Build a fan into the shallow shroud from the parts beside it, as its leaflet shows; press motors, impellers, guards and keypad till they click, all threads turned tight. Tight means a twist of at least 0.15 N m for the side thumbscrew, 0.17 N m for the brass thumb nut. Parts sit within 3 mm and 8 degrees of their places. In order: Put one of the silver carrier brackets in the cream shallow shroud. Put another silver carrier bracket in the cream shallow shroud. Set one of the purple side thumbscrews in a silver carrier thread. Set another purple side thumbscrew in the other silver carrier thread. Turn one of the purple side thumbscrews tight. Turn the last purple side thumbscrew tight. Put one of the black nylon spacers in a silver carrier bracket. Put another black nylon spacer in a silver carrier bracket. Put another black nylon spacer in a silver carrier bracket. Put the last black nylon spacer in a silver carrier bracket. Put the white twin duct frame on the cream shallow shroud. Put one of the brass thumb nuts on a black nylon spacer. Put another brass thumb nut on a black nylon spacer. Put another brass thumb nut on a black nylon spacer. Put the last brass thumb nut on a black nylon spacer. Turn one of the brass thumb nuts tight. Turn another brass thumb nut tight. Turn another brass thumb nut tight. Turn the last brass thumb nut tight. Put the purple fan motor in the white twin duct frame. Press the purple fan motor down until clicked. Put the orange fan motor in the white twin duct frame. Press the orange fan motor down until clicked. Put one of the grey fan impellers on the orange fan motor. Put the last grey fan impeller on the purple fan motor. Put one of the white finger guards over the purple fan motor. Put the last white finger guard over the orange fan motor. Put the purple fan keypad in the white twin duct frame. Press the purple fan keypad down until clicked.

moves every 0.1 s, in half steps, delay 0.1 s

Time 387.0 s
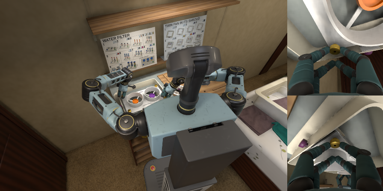C546 R526690427457589512473500404018t519483631i519517631m481506627r481493627e625634407 L443693435466594497507500400019t518517631i519482630m481494627r481507627e427618372

R503488490501426510500t500494500i500506500m500507501r500492501 L503488490502438494500t500505500i500495500m500495500r500505500
R501496490500402506500m500511502r500489502 L503488488505418490500t500506500i500494500m500489502r500510502
R501498490502382496500t500497500i500504500m500511503r500489503 L503492488507402486500t500503500m500488503r500511503e502504502
R499500488507370486500t500499501m500509503r500491503 L505496486509392486500i500499500m500490503r500510503
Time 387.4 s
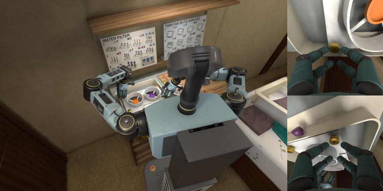C546 R527688425452587492516500401027t518478630i519521631m481514628r481485628e627634406 L444691434472595487543500410030t518523631i519476631m481487628r481514628e428619373

R501508484517362475500t500499501m500506502r500494502 L509496486504386492500i500502500m500493502
R503512482530360469500e402478541 L513492489496384502500r500504501
R507514482542360472500m500503501e414470532 L514486495482384509500m500497501
R513510485543362480500 L516480499469384510500
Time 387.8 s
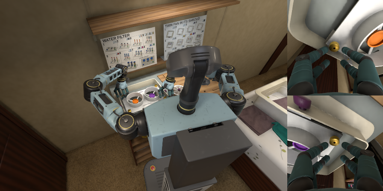C546 R528690423480594474582501443030t518477631i519523631m481521630r481478631e613634413 L446691432488596475589499455030t518523631i519477631m481478630r481522630e428620374

R517506489532362492500 L516484501468384506500
R520502495514360497500r500499500 L514488503474384501500
R518498503490360493500 L510496503482384499500
R516496509475360487500 L508498502490384497500
